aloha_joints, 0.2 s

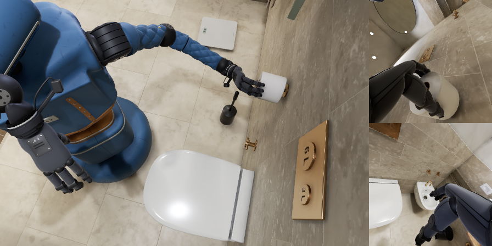R joints 136 9 -74 114 -91 107 -76, 431 28 590, 0 0 -100, 100 0 0, 96, tips 17 -13 122, 29 106 123, 6 107 125, -18 107 121. L joints -18 43 31 66 20 62 -26, 406 722 297, 78 62 10, -47 68 -57, 83, tips 16 6 124, 28 -91 125, 6 -97 124, -17 -91 122. Torso joints 149. Camera 681 200 1168, -32 18 -93, 50 86 -1
[-0.309, 0.752, 0.534, 1.159, 0.346, 1.077, -0.449, 0.87, 0.016, 0.006, 0.124, 0.028, -0.091, 0.125, 0.006, -0.097, 0.124, -0.017, -0.091, 0.122, 2.370, 0.161, -1.288, 1.993, -1.591, 1.864, -1.333, 1.00, 0.017, -0.013, 0.122, 0.029, 0.106, 0.123, 0.006, 0.107, 0.125, -0.018, 0.107, 0.121, 0.149]

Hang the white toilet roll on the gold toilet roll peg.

[-0.267, 0.763, 0.506, 1.105, 0.338, 1.097, -0.444, 0.71, 0.016, -0.017, 0.127, 0.030, -0.076, 0.126, 0.004, -0.084, 0.124, -0.019, -0.088, 0.123, 2.370, 0.162, -1.287, 1.993, -1.590, 1.864, -1.333, 1.00, 0.017, -0.013, 0.122, 0.029, 0.106, 0.124, 0.006, 0.107, 0.125, -0.018, 0.107, 0.121, 0.149]
